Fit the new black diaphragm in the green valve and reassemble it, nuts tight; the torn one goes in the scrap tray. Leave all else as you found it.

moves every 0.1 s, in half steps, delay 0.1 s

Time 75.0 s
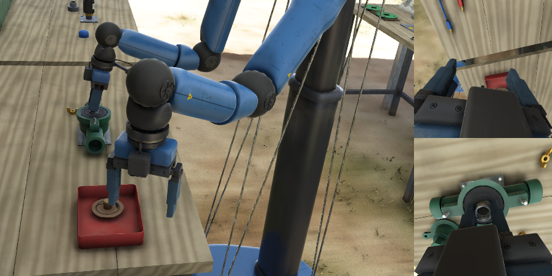C528 R429676610481598496479500598029e512639641 L484637436498600498402499519094e533604496

hold
hold
hold
hold
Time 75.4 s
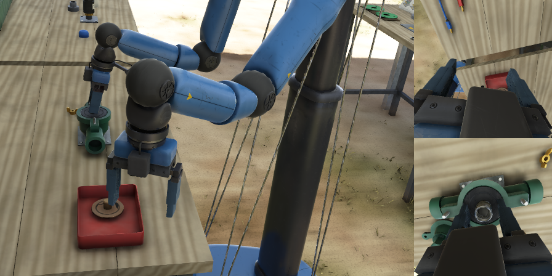C528 R429677610481598496479500598054e512639641 L484637436498600498402499519094e533604496

hold
R501496501
R506478497
R511462489
R530462470
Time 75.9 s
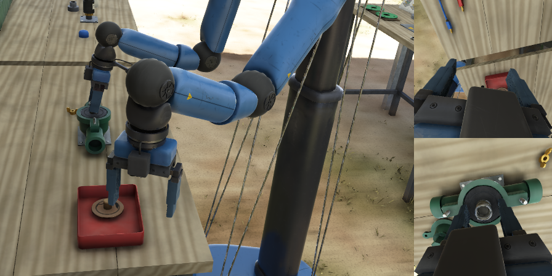C528 R429676610481598496479500598054e512639641 L484637436498600498402499519094e533604496

R549472453
R563494442
R568516437
R569528436
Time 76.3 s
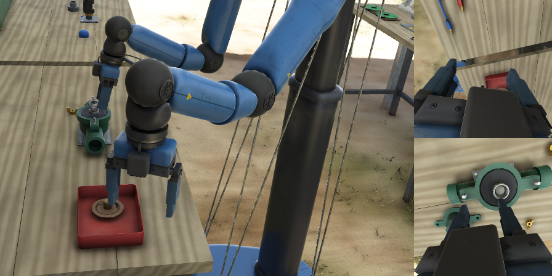C528 R439669600480598496479500598054e515639640 L484637436498600498402499519094e533604496

R568534437
R565536437
R562534440499498499500
R549526453
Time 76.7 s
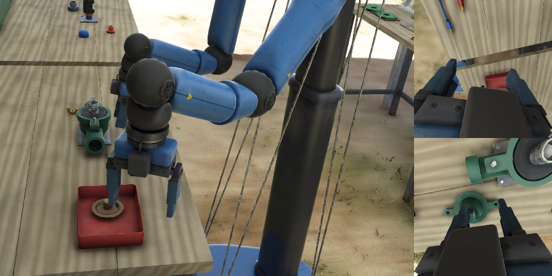C528 R454676586480598496479499598054e522640641 L484637436498600498402499519094e533604496

R534518469
R518508484
hold
hold
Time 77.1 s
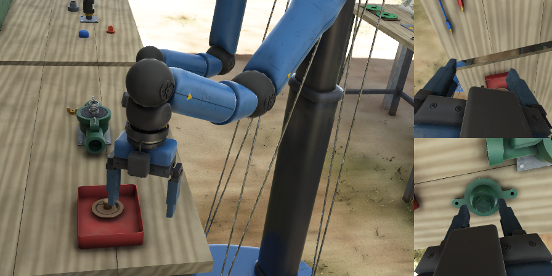C528 R462680579480598496478500598054e523640641 L484637436498600498402499519094e533604496

hold
R500516500
R500532500500500500489
R500534500
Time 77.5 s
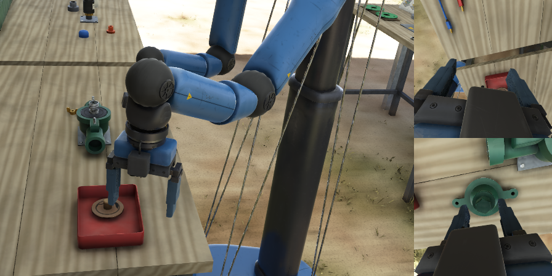C528 R462682578481598495478500598054e523640641 L484637436498600498402499519094e533604496

R500528500
R500516500
hold
R500500500
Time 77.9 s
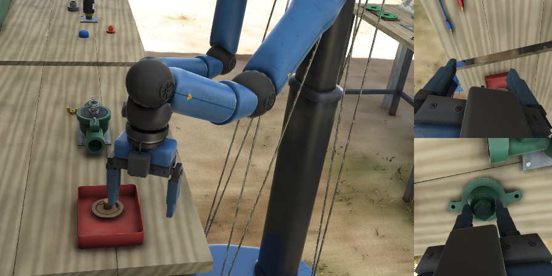C528 R462688578481598496478500598043e524640642 L484637436498600498402499519094e533604496

R500500500500500500460
R500500500500500500460
R500498500500500500490
R500498500500500500490
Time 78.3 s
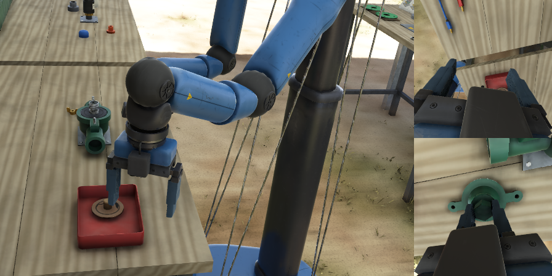C528 R462688578481598496478500598033e524640642 L484637436498600498402499519094e533604496

R500496500500500500490
R500484500
R500468500
R500462500
R501464501
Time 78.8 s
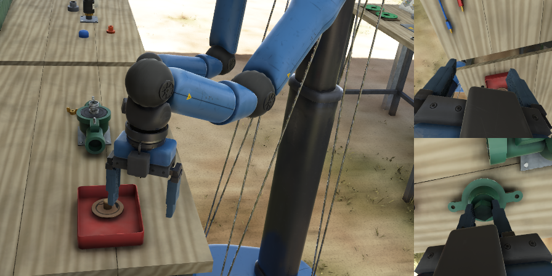C528 R462684578481598496478500598033e524640642 L484637436498600498402499519094e533604496

R501478501
hold
hold
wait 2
R494478506
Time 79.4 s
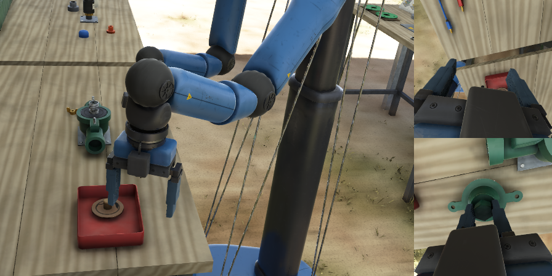C528 R462681579481598496478500598033e523640641 L484637436498600498402499519094e533604496

R486456514
R473438527
R463428537
R452428546
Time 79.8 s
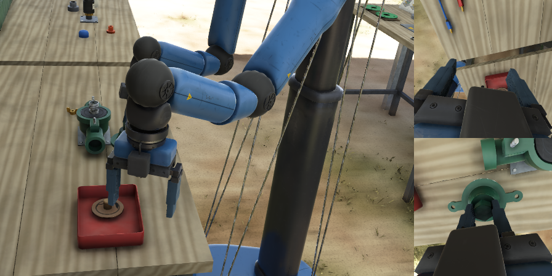C528 R460675581481598496478500598033e522640640 L484637436498600498402499519094e533604496

R444436554
R437448558500500503500
R434460561499502504500
R432470565499502504500
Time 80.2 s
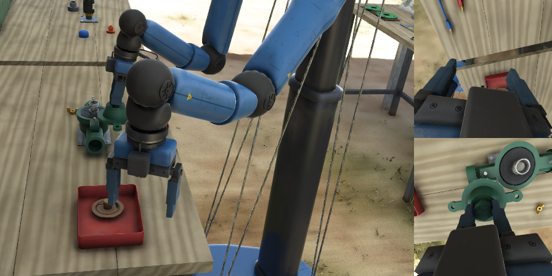C528 R447659593481598495478500598033e515639638 L484637436498600498402499519094e533604496

R432478565499500504500
R444490557501500501500
R456504544503500497500
R476522524503500497500
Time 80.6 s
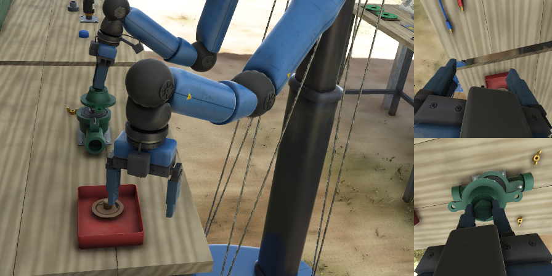C528 R434655605479598494478501598033e508637638 L484637436498600498402499519094e533604496

R492534509501500499500
R501538501
R503534500
R503528500
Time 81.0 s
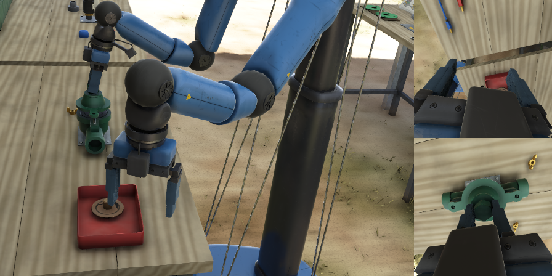C528 R429662610481598496478500598033e508638640 L484637436498600498402499519094e533604496

R501522501
R501510501
hold
hold
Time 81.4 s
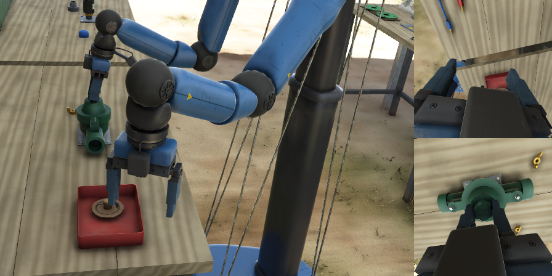C528 R429667610481598496478500598033e510638640 L484637436498600498402499519094e533604496

R501502499500500500523
hold
hold
R500500500
hold
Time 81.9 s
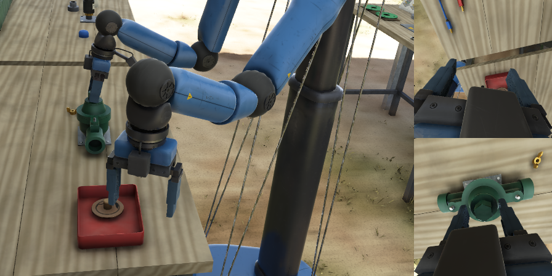C528 R429667610481598496478500598057e510638640 L484637436498600498402499519094e533604496

hold
R500488503
R499468504
R486460520500500497480
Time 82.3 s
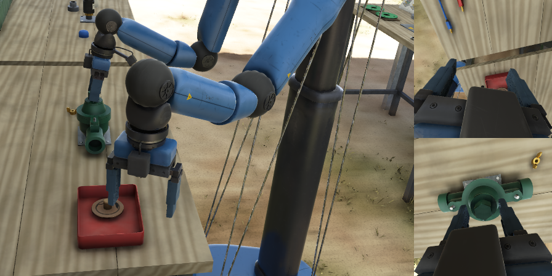C528 R429666610481598496478500598056e509638640 L484637436498600498402499519094e533604496

R468470547501500493500
R455490565503500489500
R451516572504500487500
R452540568503500489500
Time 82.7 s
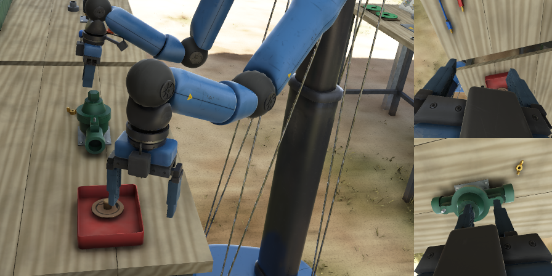C528 R421661620487599497478500598036e501636640 L484637436498600498402499519094e533604496

R458558562503500491500
R464568557503498491500
R465574553501498493500
R464574551503500494500
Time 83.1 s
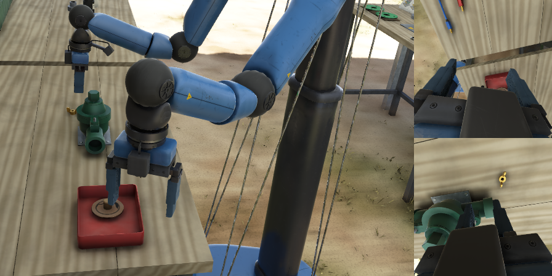C528 R412675634495600498477501597036e494633644 L484637436498600498402499519094e533604496

R468576550503500494500
R473568541503500494500
R480552528
R489530517501500499500
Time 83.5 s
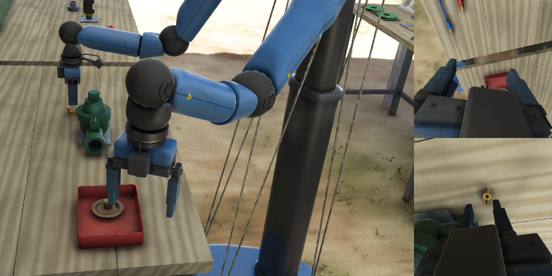C528 R405690644500600500477500597036e486630647 L484637436498600498402499519094e533604496

hold
R500500500
hold
hold
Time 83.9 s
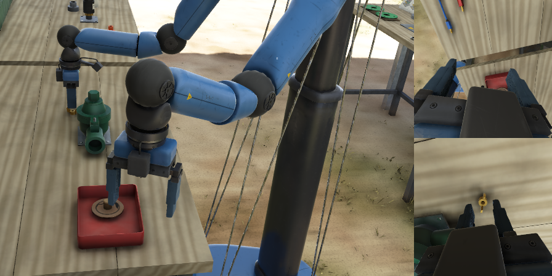C528 R404693645500600500477500597036e484628647 L484637436498600498402499519094e533604496

R500516500
R500532500500500500490
R500534500
R500528500
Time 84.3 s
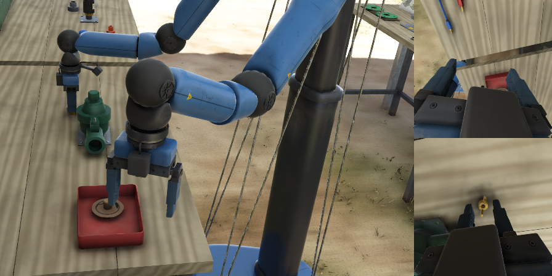C528 R404697645500600500477500597036e484628647 L484637436498600498402499519094e533604496

R501516499
hold
hold
R501500501500500500474
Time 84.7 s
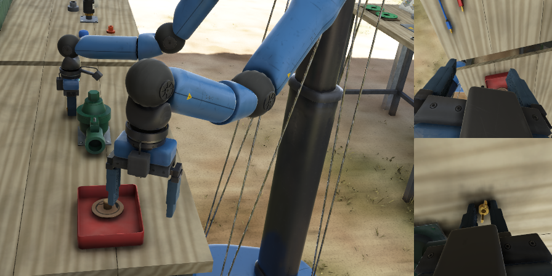C528 R404700645500600500477500597026e483628647 L484637436498600498402499519094e533604496

hold
hold
hold
R500498500
R500484500
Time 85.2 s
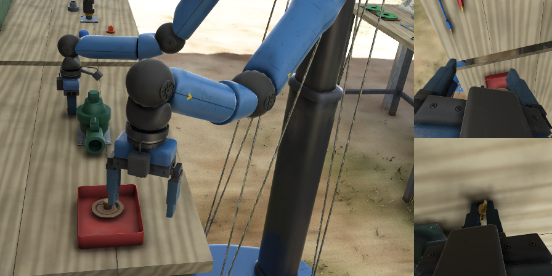C528 R405700645500600500477500597016e483628647 L484637436498600498402499519094e533604496

R500470500
R500464500
R501468501
R501480501
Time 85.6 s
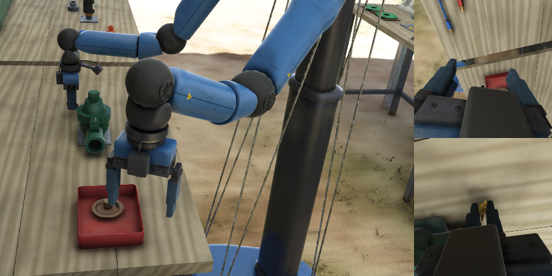C528 R404694645500600500477500597016e484628647 L484637436498600498402499519094e533604496

R500494500
hold
hold
R510478493500490500500
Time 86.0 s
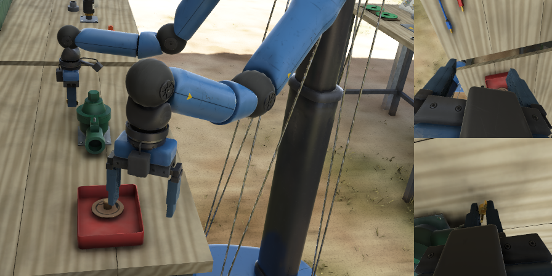C528 R404693645500600500477500597016e484629647 L484637436498600498402499519094e533604496

R518456484500480500500
R527448479500472500500
R532446473500468500500
R535454473500464500500
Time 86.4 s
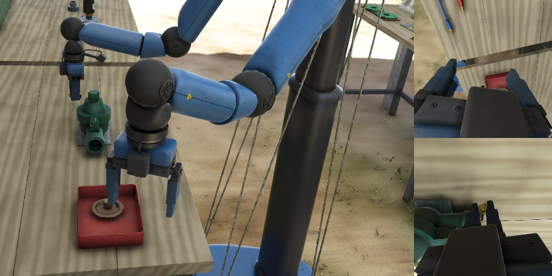C528 R409684641500600500462500592016e488630646 L484637436498600498402499519094e533604496

R534464472499464499500
R534470472499464499500
R532472473500464500500
R532476473500464500500
